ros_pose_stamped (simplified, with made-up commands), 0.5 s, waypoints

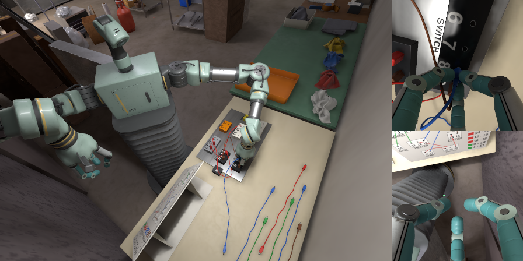R 436 -125 467, 0 0 -100, -1 -100 0, 23, tips 0 -20 147, 17 10 146, -17 9 146. L 390 425 75, 0 -4 -100, 8 100 -4, 9, tips 0 11 147, 13 -6 147, -11 -6 147. Base. Camera 762 154 947, -59 8 -80, 27 96 -10
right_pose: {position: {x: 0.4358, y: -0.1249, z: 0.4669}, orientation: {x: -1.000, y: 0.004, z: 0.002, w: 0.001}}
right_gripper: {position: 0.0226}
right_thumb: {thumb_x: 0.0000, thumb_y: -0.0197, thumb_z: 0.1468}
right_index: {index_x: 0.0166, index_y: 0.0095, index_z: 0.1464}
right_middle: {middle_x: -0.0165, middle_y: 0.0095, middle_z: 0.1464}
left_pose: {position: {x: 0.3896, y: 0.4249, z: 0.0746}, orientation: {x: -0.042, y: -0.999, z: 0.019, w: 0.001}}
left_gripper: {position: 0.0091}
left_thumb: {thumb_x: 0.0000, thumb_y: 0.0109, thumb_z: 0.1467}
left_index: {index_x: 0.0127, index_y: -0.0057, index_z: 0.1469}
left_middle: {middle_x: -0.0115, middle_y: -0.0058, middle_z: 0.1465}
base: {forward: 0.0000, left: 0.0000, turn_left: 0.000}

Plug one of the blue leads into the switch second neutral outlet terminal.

right_pose: {position: {x: 0.4364, y: -0.1225, z: 0.4671}, orientation: {x: -1.000, y: 0.003, z: 0.003, w: 0.000}}
right_gripper: {position: 0.0230}
right_thumb: {thumb_x: 0.0000, thumb_y: -0.0198, thumb_z: 0.1468}
right_index: {index_x: 0.0168, index_y: 0.0097, index_z: 0.1465}
right_middle: {middle_x: -0.0168, middle_y: 0.0097, middle_z: 0.1466}
left_pose: {position: {x: 0.3882, y: 0.4264, z: 0.0793}, orientation: {x: -0.042, y: -0.999, z: 0.018, w: 0.002}}
left_gripper: {position: 0.0000}
left_thumb: {thumb_x: 0.0000, thumb_y: 0.0026, thumb_z: 0.1422}
left_index: {index_x: 0.0018, index_y: -0.0011, index_z: 0.1409}
left_middle: {middle_x: -0.0010, middle_y: -0.0007, middle_z: 0.1408}
base: {forward: 0.0000, left: 0.0002, turn_left: 0.000}
